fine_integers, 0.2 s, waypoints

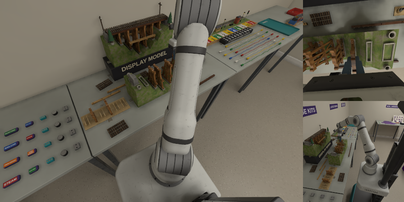R 538 -334 196, 0 0 -100, 10 -99 0, 11. Base. Head -27 53. Camera -11 117 676, 53 -27 -80, -45 -89 0
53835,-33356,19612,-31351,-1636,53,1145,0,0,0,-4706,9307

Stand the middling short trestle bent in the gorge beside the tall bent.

53851,-33358,19550,-31353,-1635,47,745,1,0,0,-4706,9307
